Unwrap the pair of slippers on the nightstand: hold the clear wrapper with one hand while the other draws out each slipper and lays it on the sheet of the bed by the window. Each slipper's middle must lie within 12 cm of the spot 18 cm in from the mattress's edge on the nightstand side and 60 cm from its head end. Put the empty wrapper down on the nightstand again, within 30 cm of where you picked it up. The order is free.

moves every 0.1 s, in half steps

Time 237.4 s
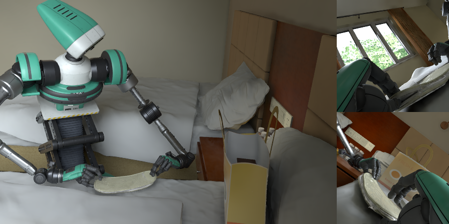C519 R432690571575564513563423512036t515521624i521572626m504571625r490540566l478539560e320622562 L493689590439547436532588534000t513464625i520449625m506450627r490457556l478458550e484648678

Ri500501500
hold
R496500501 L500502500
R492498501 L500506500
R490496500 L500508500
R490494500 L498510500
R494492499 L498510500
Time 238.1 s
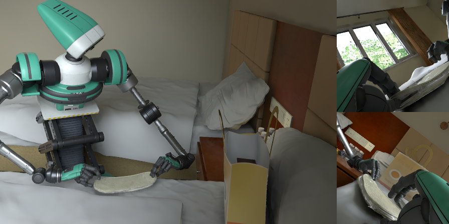C519 R430689571575564513563423512036t515521624i521572626m504572625r490540566l478539560e318621562 L493690590439547436532588534000t513464625i520449625m506450627r490457556l478458550e484648677

R500492500 L500510500
hold
hold
hold
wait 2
R504496501
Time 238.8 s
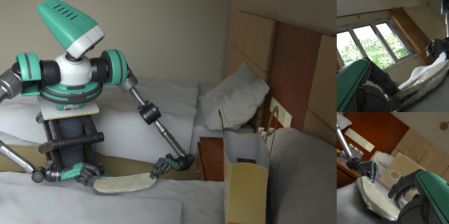C519 R430688571575564513563423512036t515521624i521572626m504572625r490540566l478539560e318621562 L493692590439547436532588534000t513464625i520449625m506450627r490457556l478458550e484648676

R509494503
R512496502
R515498504
R515500504
R515500504
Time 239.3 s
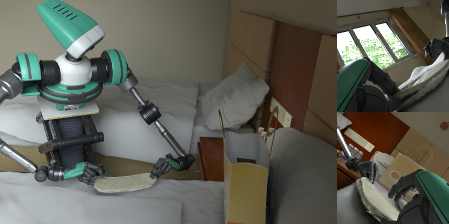C519 R433688571575564513563423512037t515521624i521572626m504572625r490540566l478539560e320622562 L493692590439547436532588534000t513464625i520449625m506450627r490457556l478458550e484648676

R515500504
R513500504
R509498503
R504498501
hold
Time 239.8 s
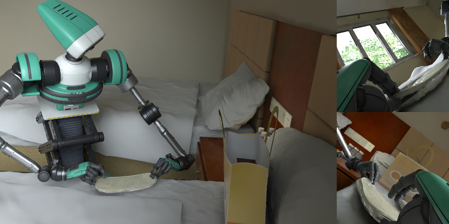C519 R435688572575564513563424512037t515520625i521572626m504572625r490540566l478539560e321623562 L493691590439547436533588534000t513464625i520449625m506450627r490457556l478458550e484648676

hold
R507500503
R511500504
R513500504
R513498504
R513498504
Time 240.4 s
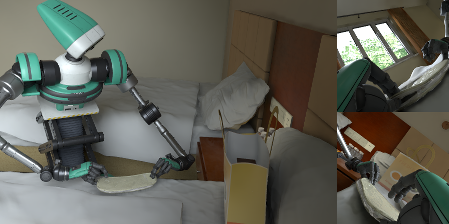C519 R438688573575564513563424512038t515519625i521572626m504572625r490540566l478539560e323623562 L493691590439547436532588534000t513464625i520449625m506450627r490457556l478458550e484648676

R511500504
R509500503
R504500501
hold
hold
L494500499
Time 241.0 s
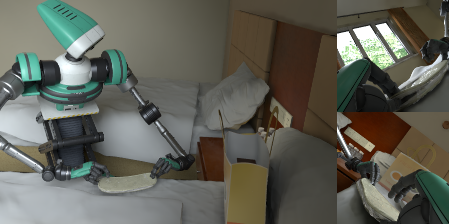C519 R439688573575564513563424512038t515519625i521572626m504572625r490540566l478539560e323624562 L493691590439547436533588534000t513464625i520449625m506450626r490457556l478458550e484648676

L490500498
R500502500 L487500496
L487500496
R502502502 L487500496
R502502502 L487502496
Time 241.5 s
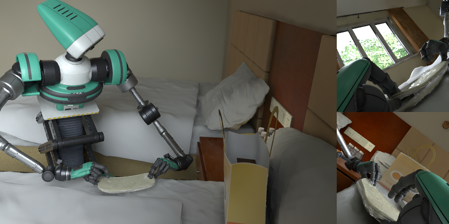C519 R439688573575564513563424512038t515519625i521572626m504572625r490540566l478539560e324624562 L491691590439547436533588534000t513464625i520449625m506450626r490457556l478458550e483649677

hold
hold
hold
L496506499
L496510499
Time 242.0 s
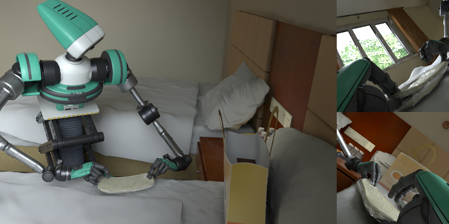C519 R439688573575564513563424512038t515519625i521572626m504572625r490540566l478539560e324624562 L490692589439547436532588534000t513464625i520449625m506450626r490457556l478458550e482649677

L498512498
L496514501
L496514501
L496514499
R495500497
